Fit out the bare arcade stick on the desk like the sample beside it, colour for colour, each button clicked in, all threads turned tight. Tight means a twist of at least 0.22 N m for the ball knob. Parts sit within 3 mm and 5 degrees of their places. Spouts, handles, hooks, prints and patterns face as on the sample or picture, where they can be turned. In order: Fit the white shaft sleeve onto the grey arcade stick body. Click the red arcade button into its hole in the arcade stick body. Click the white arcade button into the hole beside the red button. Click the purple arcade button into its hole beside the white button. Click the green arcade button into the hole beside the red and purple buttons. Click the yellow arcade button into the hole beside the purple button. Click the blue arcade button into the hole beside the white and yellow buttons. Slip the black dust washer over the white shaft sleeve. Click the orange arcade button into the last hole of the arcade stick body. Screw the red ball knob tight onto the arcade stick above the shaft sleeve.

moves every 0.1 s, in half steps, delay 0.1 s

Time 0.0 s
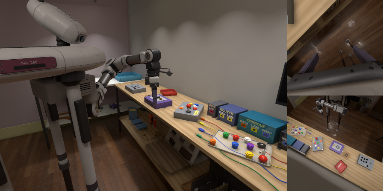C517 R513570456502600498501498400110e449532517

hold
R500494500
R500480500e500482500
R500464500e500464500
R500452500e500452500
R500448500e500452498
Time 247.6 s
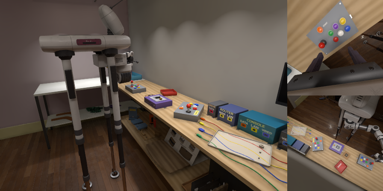C517 R458580711500600499501499400080e413533635

hold
hold
hold
hold
hold
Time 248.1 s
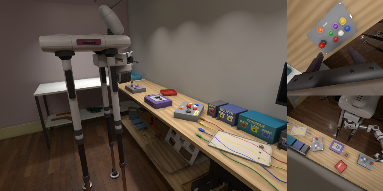C517 R458580711500600499501499400080e413533635

done
